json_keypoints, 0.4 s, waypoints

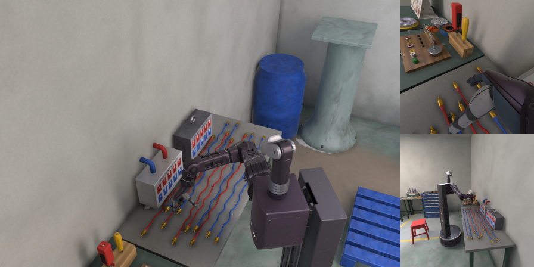R 357 -311 154, -29 41 -86, 95 2 -31, 81, tips 13 -11 103, 20 89 104, 6 90 105, -9 34 56, -18 32 51. Base. Camera 368 852 1508, -6 -78 -62, -99 10 -3
{"arm": {"points": [392.1, -361.2, 257.5, 309.5, -312.5, 169.6, 405.1, -310.4, 138.4], "thumb": [12.6, -10.6, 103.2], "index": [19.7, 89.0, 104.3], "middle": [5.5, 89.6, 105.3], "ring": [-8.5, 33.6, 55.6], "little": [-17.8, 32.4, 50.5]}, "base": [0.0, 0.0, 0.000]}

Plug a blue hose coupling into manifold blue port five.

{"arm": {"points": [314.2, -317.6, 202.2, 264.9, -256.0, 98.7, 362.9, -276.6, 88.7], "thumb": [12.5, -10.3, 103.3], "index": [19.8, 89.0, 104.3], "ring": [-8.8, 33.4, 56.2], "little": [-17.7, 32.3, 50.6]}}
